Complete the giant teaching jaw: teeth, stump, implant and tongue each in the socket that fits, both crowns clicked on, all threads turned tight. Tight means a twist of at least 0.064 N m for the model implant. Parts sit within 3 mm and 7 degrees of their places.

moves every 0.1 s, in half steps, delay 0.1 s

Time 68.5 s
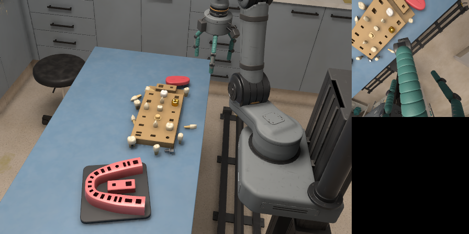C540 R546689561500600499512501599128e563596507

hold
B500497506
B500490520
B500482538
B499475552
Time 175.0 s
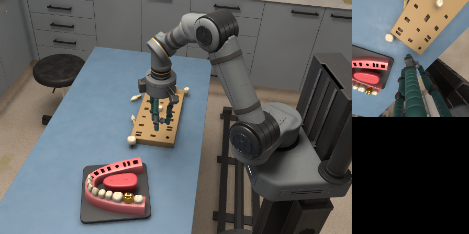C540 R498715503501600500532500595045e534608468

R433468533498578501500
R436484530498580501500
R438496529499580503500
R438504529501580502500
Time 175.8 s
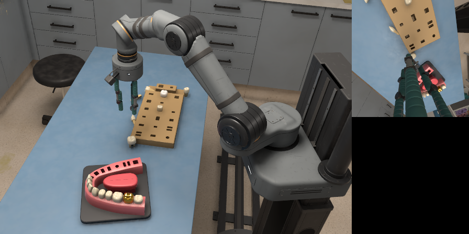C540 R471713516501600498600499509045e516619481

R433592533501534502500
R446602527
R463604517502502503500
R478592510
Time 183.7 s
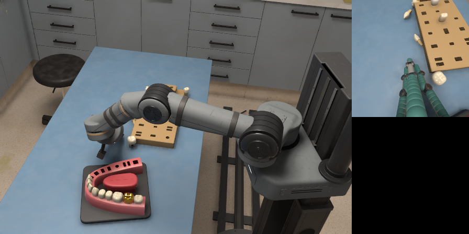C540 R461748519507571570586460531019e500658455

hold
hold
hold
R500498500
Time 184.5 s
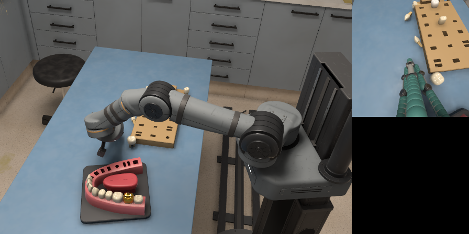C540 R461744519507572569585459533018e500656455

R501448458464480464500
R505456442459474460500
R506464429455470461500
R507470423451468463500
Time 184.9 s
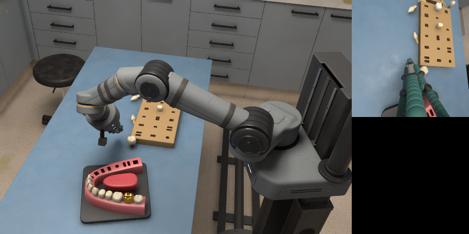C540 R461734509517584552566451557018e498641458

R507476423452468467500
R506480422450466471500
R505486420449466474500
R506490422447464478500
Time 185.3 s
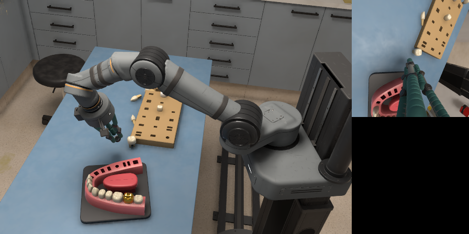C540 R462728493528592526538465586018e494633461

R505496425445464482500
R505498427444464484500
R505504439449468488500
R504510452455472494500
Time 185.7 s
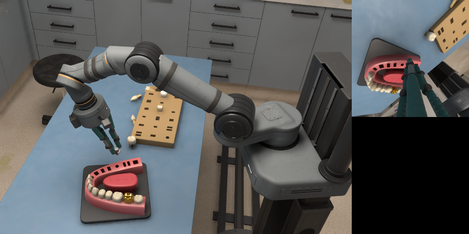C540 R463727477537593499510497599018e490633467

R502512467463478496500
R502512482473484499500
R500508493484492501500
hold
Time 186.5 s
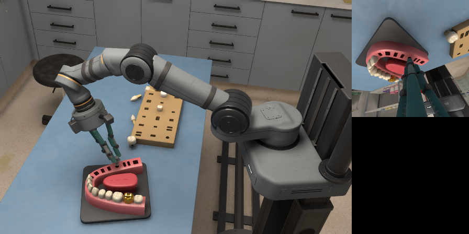C540 R464731471542589483494522597018e486639473

R500516500
R502516499
R500516500
R500510500
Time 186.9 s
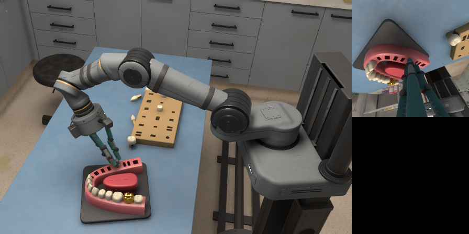C540 R464734471543589483494521598018e484642473

hold
hold
R500502500500500500510
R500502500500500500507
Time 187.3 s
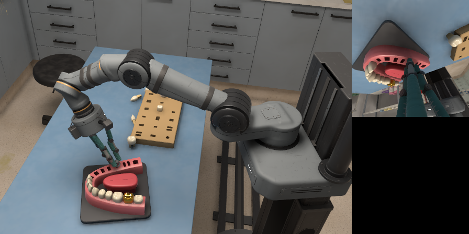C540 R464735471543589483494521598018e484643473

hold
hold
R496494501
R491480504
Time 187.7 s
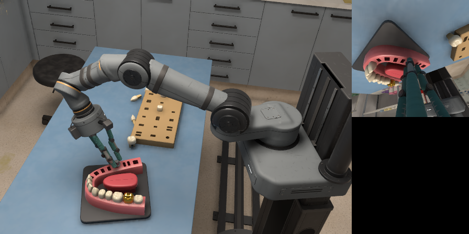C540 R464735471543589483494521598025e484643473

R491476504499494506500
R497482502498486516500
R507490496499476524500e539448465
R511492495499468532500e554436459
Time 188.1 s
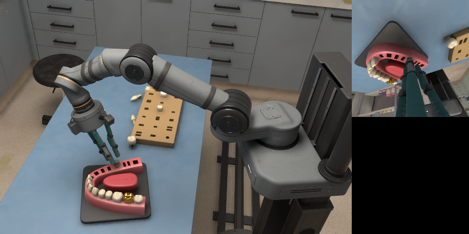C540 R463731472537592485485521597025e486638472

R513494494501462533500
R513494498505462533500
R511496498506464530500
R509498496506468527500
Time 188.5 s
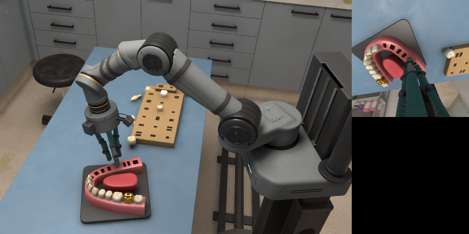C540 R465730471516598493456513589025e499625464

R508498497507474522500
R504498499506478516500
R502500499504486509500
R500502500
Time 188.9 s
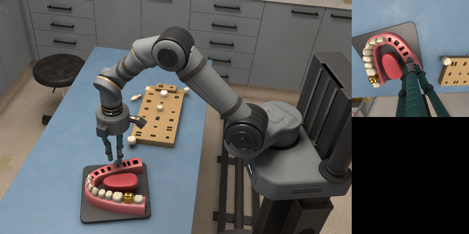C540 R467730470502600499439502579025e508617459

hold
hold
R498512501500498500500
R497524499501498502500
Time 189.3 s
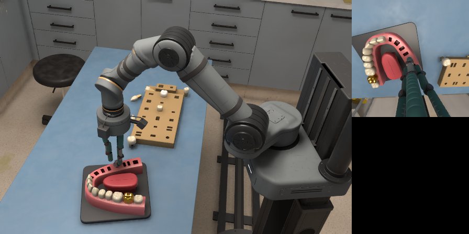C540 R467730470501600499438501579025e509617458

R497522499
R500514500
hold
hold
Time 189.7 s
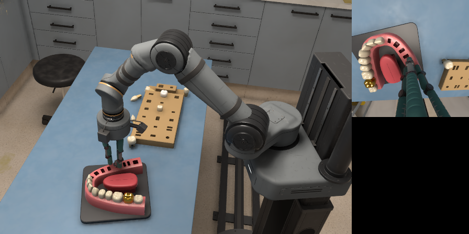C540 R466734470500600500438500578025e507619458

hold
R499500498502498499475
hold
R500500500500500500500
hold
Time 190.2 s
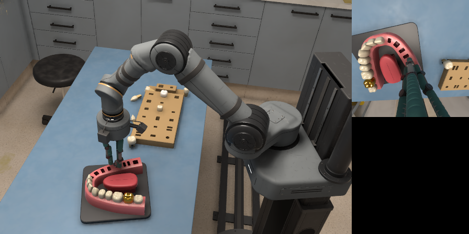C540 R466734470501600501437500578019e507619458

hold
hold
hold
hold
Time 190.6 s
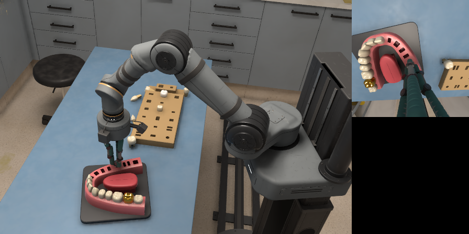C540 R467734470501600500437500578014e507619458

hold
hold
R498500501500544500500
R498500501500590500500
R498500501500608500500
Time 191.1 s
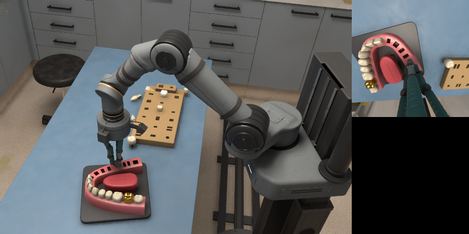C540 R467734470501600500447500585014e507619458

R498500501501610502500
R498500501501610502500
R498500501501608502500
R498500501499608503500e511508495
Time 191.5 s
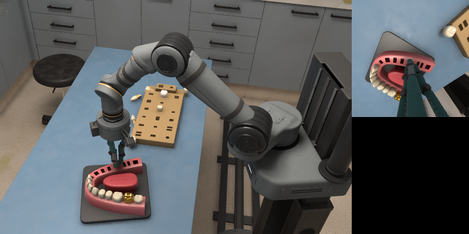C540 R467735470501600500524500597014e508621457

R498500501499606503500
R498500501501608502500
R498500501500608500500
R498500501501608502500
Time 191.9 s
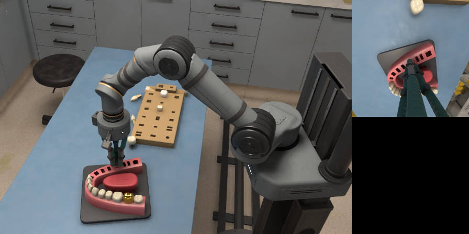C540 R467735470501600500587499550014e509623456

R498500501501608502500
R498500501501608502500e506512494
R498498501501608502500
R498498501501608502500
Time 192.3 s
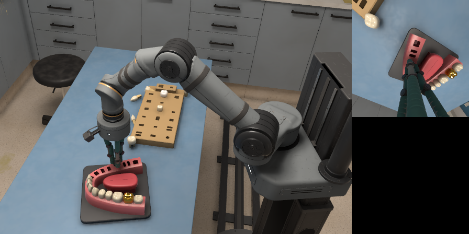C540 R467735470501600500596499472014e510624456

R498498501501608502500
R498498501501608502500
R498498501501608502500
R498498501501610502500
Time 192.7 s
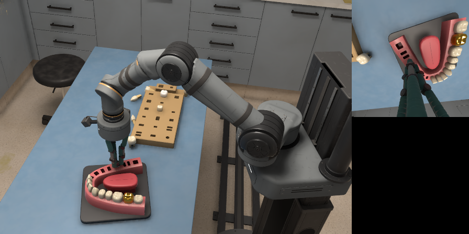C540 R467735470501600500547500412014e511626455

R498498501501602502500
R498498501500562500500e509508496
R498498501500522500500
hold
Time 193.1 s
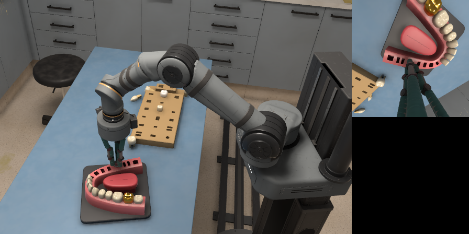C540 R467735470501600500482500402014e512627454

hold
R498498501501500502510
hold
hold
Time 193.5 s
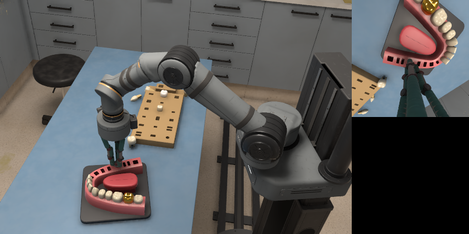C540 R467735470501600500479500402015e513628454

hold
R501502497499490498500
R501502497499454498500
R502500499500416500500
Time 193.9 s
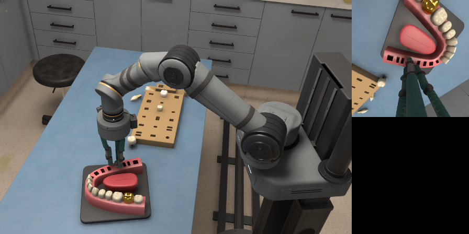C540 R466735470501600500482500402024e512628454

R501500502500396500500
R500500500500392500500
R500500500500392500500
R500500500500392500500
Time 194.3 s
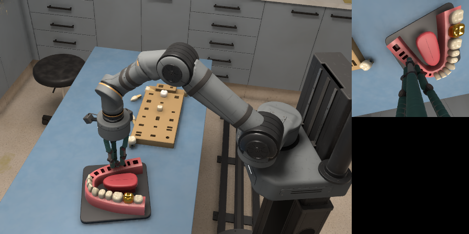C540 R466735470500600500550500413024e512626455

R500500500500392500500
R500500500500392500500
R500500500500392500500
R502500499501394497500e497498499
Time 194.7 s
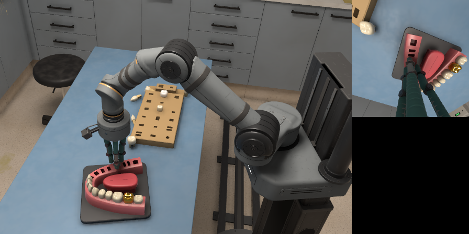C540 R466735470500600500597500476024e511624456

R500500500501394497500
R500500500500392500500
R500500500500392500500
R500500500499394498500
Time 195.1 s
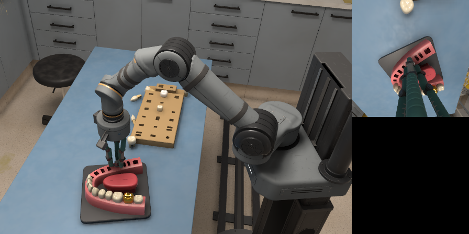C540 R466735470500600500585499553024e510623456

R500500500499392498500
R500500500500390500500
R500500500500392500500
R500500500500394500500
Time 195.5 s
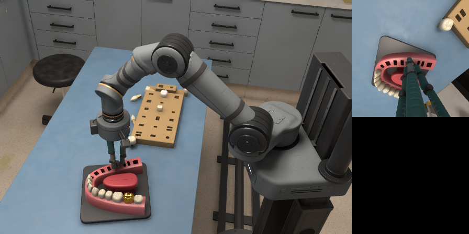C540 R466735470500600500520500598024e508621457

R500500500499392498500e498496504
R500500500499390498500
R500500500502392499500
R500500500502392499500
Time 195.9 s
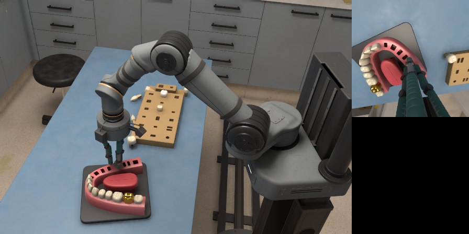C540 R466735470500600500444500583024e507620458

R500500500500392500500
R501500502499392498500
R501500502500392500500
R500500500500400500500e497500502
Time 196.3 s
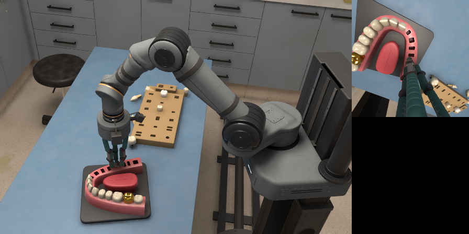C540 R467735470500600500402500517024e506618459

R499500498500438500500
R499500498500476500500
hold
hold
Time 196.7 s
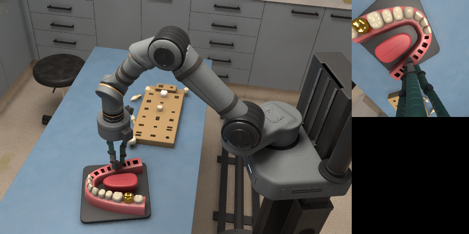C540 R466735470500600500405500469024e506617459

R500500500500502500476
hold
hold
R500500500
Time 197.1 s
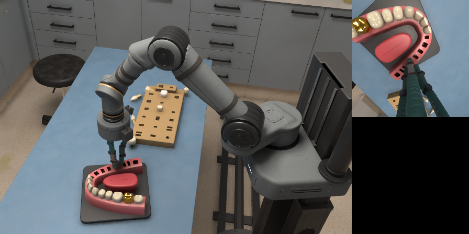C540 R466735470500600500405500469016e506618460

hold
hold
hold
hold
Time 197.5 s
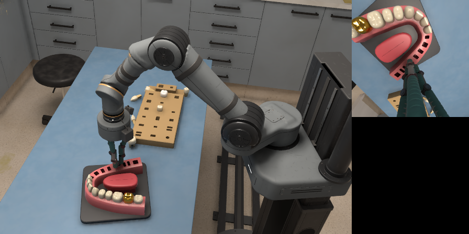C540 R467735470500600500405500469014e506617460

R500500500500544500500
R500500500500588500500
R500500500500606500500
R500500500500606500500
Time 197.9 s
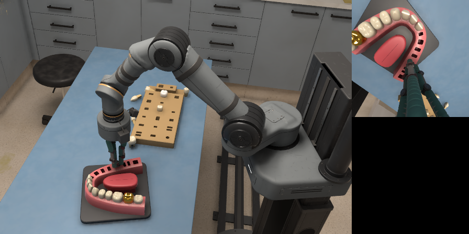C540 R467735470500600500400500501014e506618459

R500500500500608500500
R498500501500608500500
R498500501499606503500
R498500501499606503500
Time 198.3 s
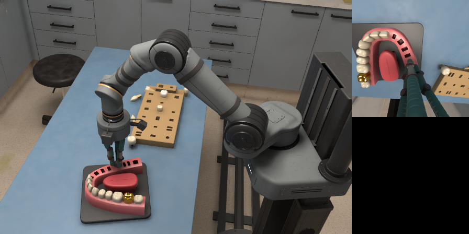C540 R467735470501600500431501572014e507619458

R498500501500608500500
R498500501500608500500e507514493
R498500501501608502500
R498500501501606502500
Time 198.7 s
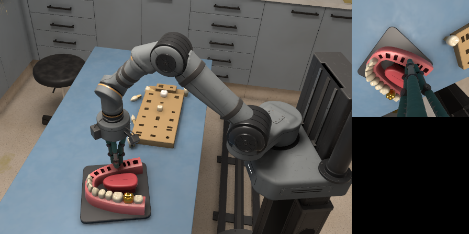C540 R467735470501600500503500600014e508621457

R498500501499608503500
R498500501501606502500
R498500501501606502500
R498500501501606502500
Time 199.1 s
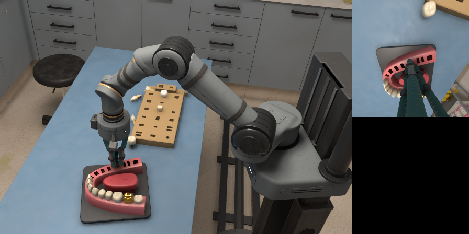C540 R467735470501600500574499568014e509623456

R498500501501608502500
R498500501501608502500
R498500501501606502500
R498500501501606502500
